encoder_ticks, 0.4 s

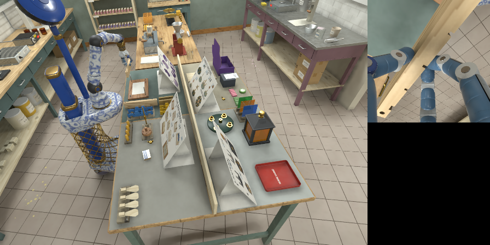R joints -24 19 30 98 -10 65 -110, 354 329 149, 0 0 -100, -98 22 0, 11, tips 0 -28 146, 4 2 145, -6 2 146. Torso joints 492. Base. Camera 295 -1551 1095, 21 69 -70, 94 -34 -6
1780,2262,2395,3167,1930,2792,793,11,0,-28,146,4,2,145,-6,2,146,492,0,0,2048

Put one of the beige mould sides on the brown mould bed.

1782,2230,2369,3176,1956,2806,917,14,0,-13,140,-14,-9,131,13,-8,132,492,0,0,2048
